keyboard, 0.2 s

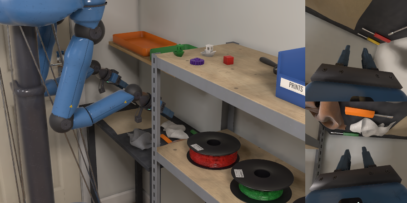R 65 757 1799, 66 61 44, -65 17 74, 36. L -152 765 2195, 66 61 44, -65 17 74, 37. Base. Camera 899, 0 36 93, 100 0 0

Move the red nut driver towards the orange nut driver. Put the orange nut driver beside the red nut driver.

R> a1 f10 w2 k6 q4 j1 L> a1 f12 w13 k6 q4 j1
